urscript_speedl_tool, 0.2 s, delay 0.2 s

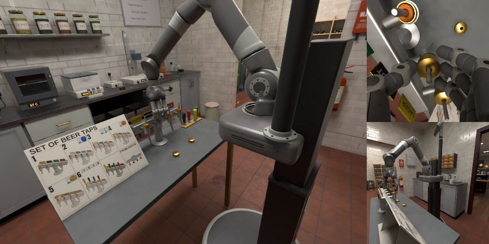R -166 367 915, 0 100 1, 42 1 -91, 35, tips 0 -29 175, 30 23 177, 0 30 178, -30 24 177. Base. Camera 1392, -3 42 91, 100 6 0

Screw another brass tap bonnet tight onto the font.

speedl(in_tool([0.000, 0.000, 0.000, 0.00, 0.00, 0.00]), a=5)
rq_move(221)
set_thumb([0.000, 0.000, 0.000])
set_index([0.000, 0.000, 0.000])
set_middle([0.000, 0.000, 0.000])
set_ring([0.000, 0.000, 0.000])
set_base([0.000, 0.000, 0.00])
